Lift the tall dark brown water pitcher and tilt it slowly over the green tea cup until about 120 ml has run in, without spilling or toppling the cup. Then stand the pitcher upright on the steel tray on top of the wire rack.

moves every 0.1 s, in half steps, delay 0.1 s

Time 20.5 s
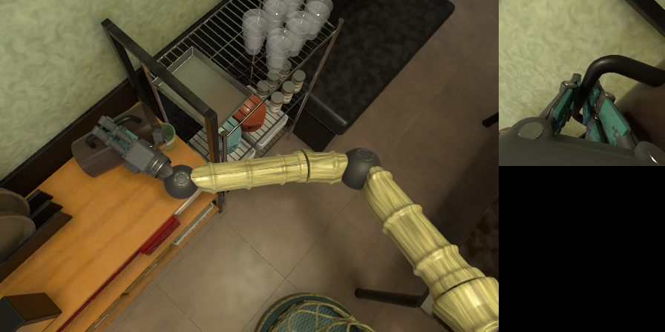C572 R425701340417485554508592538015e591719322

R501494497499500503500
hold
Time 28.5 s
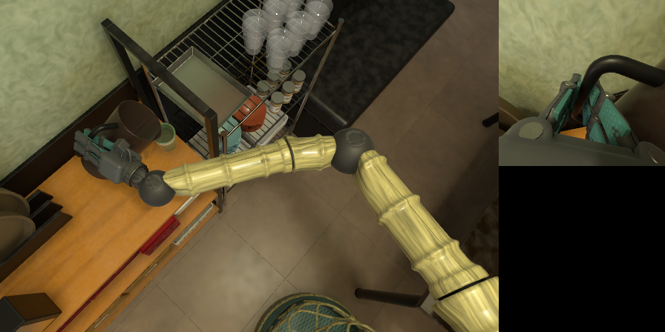C572 R411706332417513554548565558015e577696326

R497494477514500472500
R514480468515500474500
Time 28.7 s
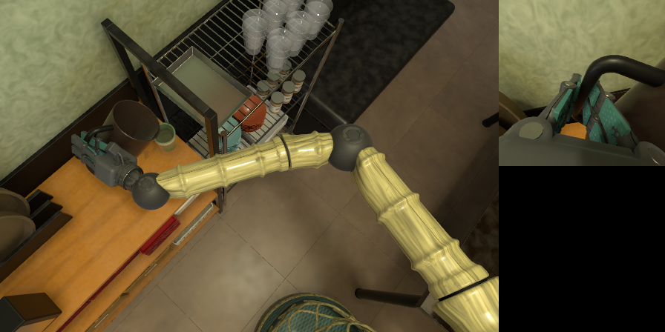C572 R410706330419521555556555562015e573688327

R530464454515502474500
R546452445513502475500
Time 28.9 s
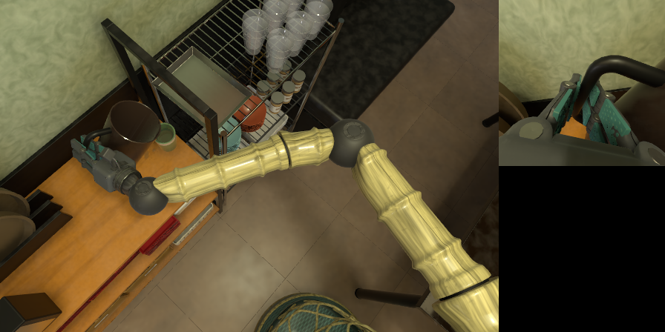C572 R412704327421524557560548564015e573685327

R555444440512500477500
R561442439513498479500
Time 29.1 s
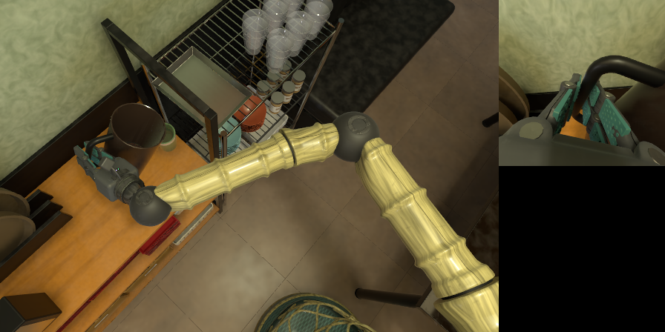C572 R419698319425530559566537566015e574676330

R563442440513498479500
R566440441511496480500
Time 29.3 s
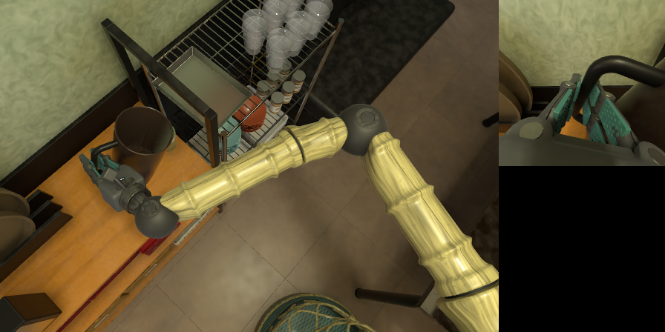C572 R425693314426532559567531567015e575673331

R567438443511496480500
R570440444511494480500e523444512
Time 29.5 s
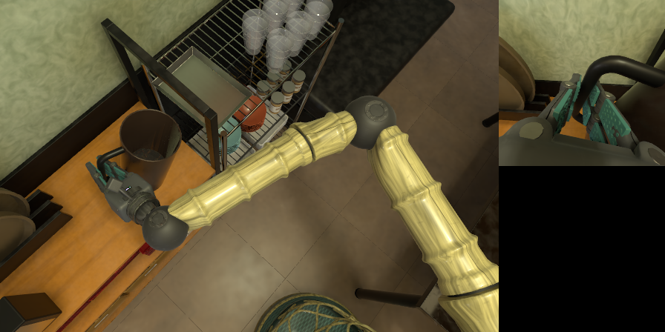C572 R432687308428535560568523569015e577666332

R571440448511492480500
R573440453510490483500
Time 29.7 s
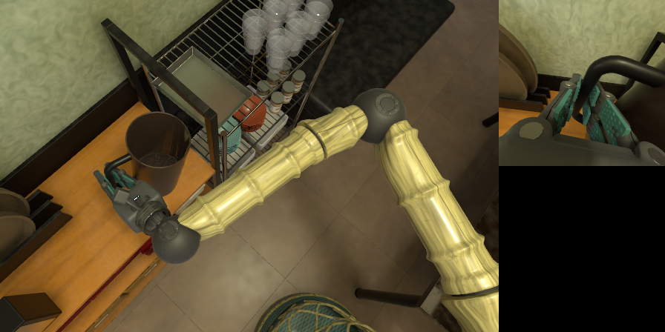C572 R441680300429539559568514572015e581658334

R576438454511488484500
R578440460512488486500e544450512
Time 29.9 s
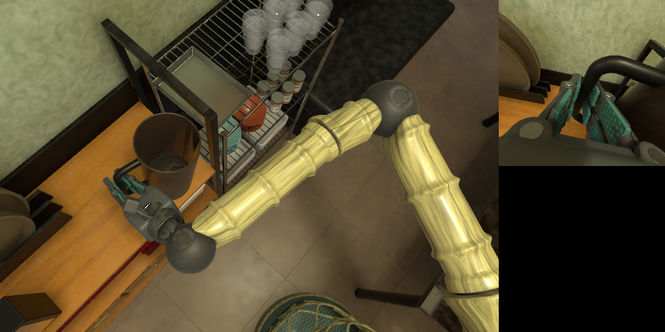C572 R447675297429541558566509574015e583654335

R580440463510486487500e550454511
R581440470509484490500e562456513
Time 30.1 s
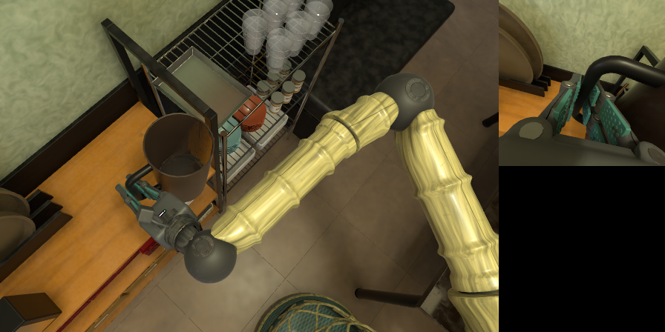C572 R458667292428543555562502578015e591647337

R583440475509482490500e574460514
R586440483508480492500
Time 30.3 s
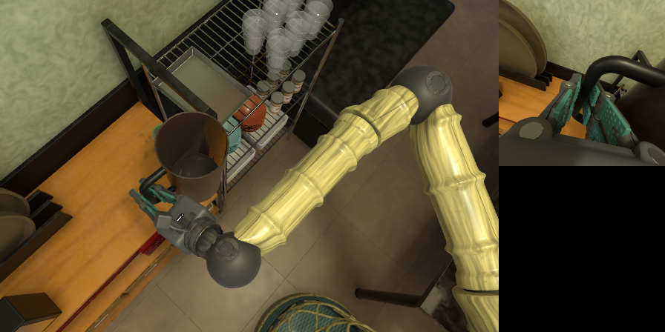C572 R465663289427543553558500581015e595645338

R587442491505480496500
R589446503503478497500
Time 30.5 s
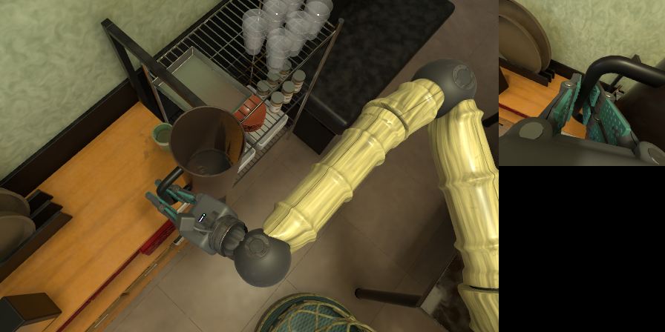C572 R476656288423544547551497586015e610640340

R590448516504476498500
R589458529504476498500
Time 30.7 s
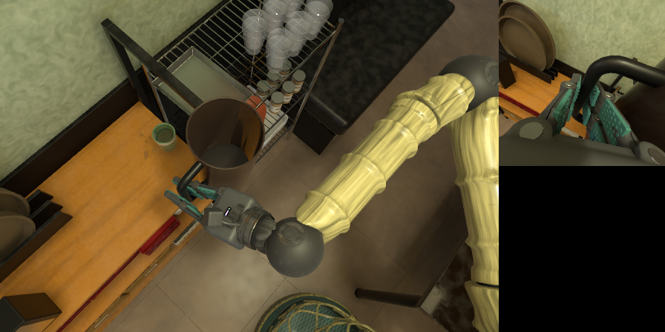C572 R483652288420544541545497589015e617639341

R587466541504476498500e654514493
R580478555504474498500e656526483
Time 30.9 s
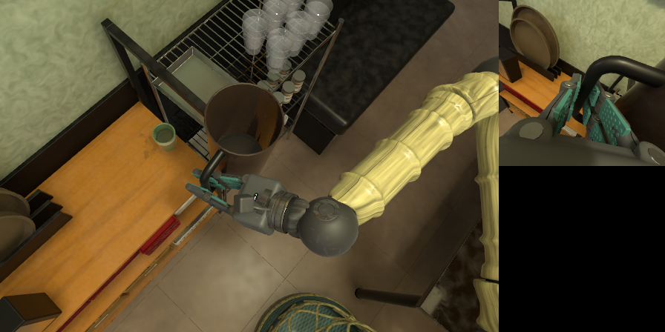C572 R495647293416544532534497594015e642640341

R572490567504474498500e650532475
R563502580504476498500
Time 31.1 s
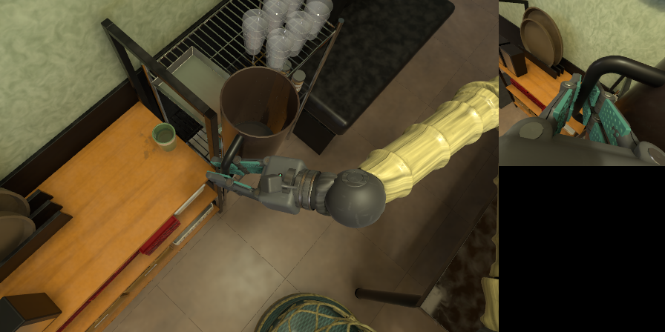C572 R503646300413544524525497597015e659644338

R553512584504478498500
R540524587504480498500
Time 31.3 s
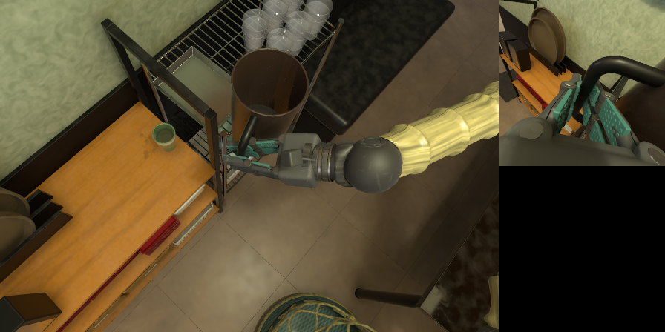C572 R508647307412544518518497598015e666646337

R530532590504480498500
R517540591504478498500
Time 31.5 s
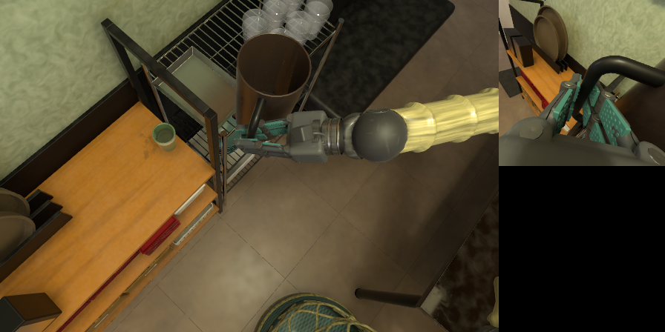C572 R512652319410544508508497600015e680650332

R508544590504478498500
R497550584504478500500
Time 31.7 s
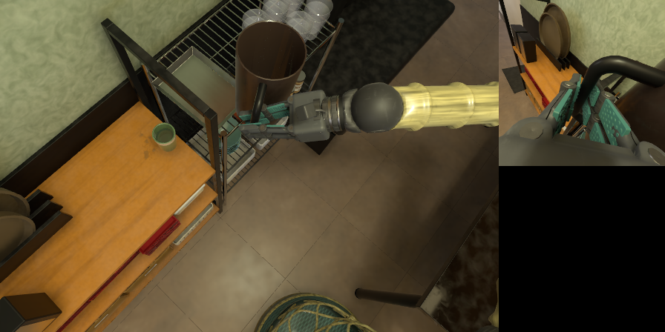C572 R513655327410544502501497600015e682651331

R488554579506476499500e488526507
R480558574506472499500
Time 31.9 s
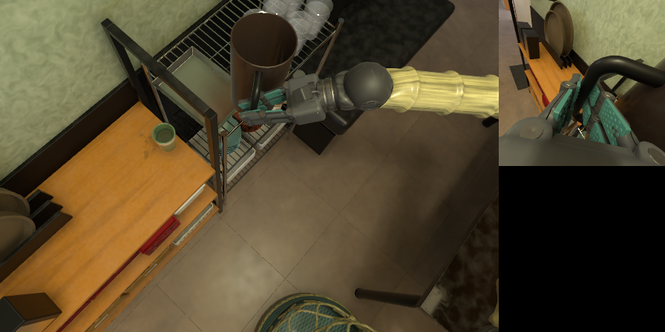C572 R512661336410543494492497600015e683653331

R470560567504470498500
R461560560504470500500
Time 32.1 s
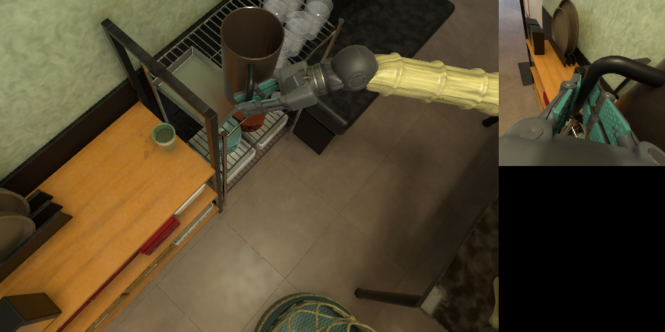C572 R510668344411543484481497598015e680657332

R456558549506468499500
R452554540506466499500
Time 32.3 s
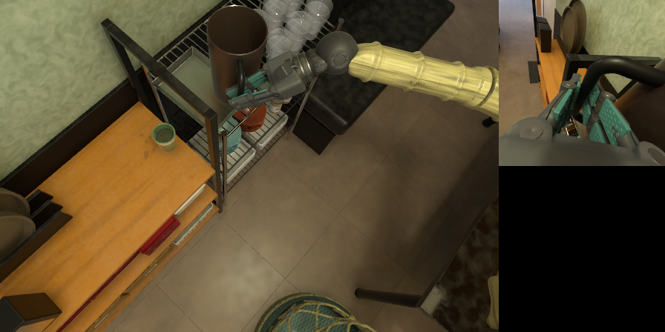C572 R504677352415543470466497594015e668662336

R451548532505468502500
R454546524505472502500
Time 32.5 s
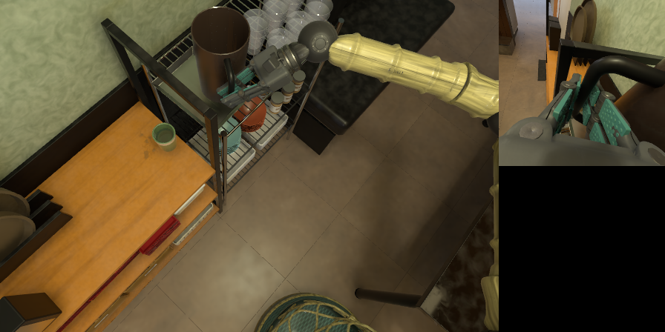C572 R500681355418543462456497590015e663664338

R461542517504476500500
R472536510504482500500
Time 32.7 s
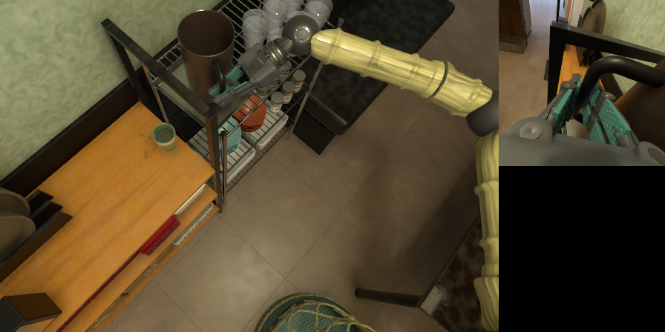C572 R494688358424543451445497584015e649669341

R482530503505488502500
R492520501
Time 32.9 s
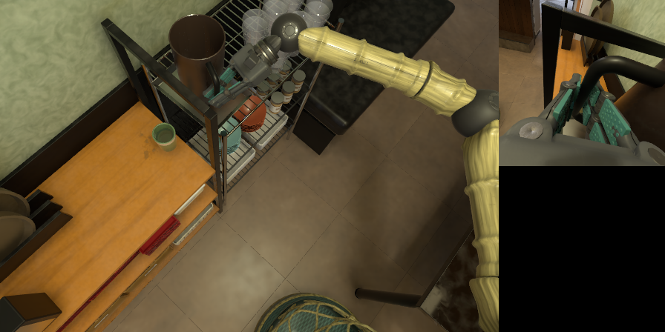C572 R492691359426543448442497581015e646670341

R499510498
R502502499
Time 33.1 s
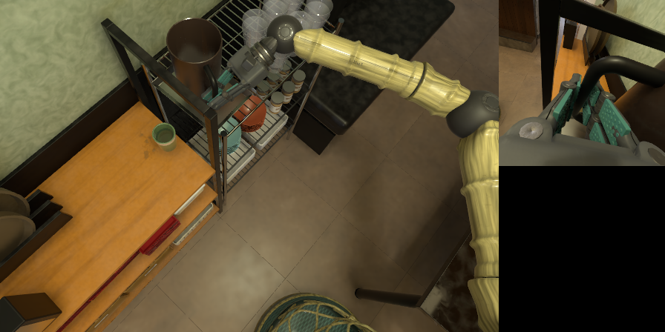C572 R492694359427543447441497580015e644672341

R501498497505500502500
R499496498507500501500
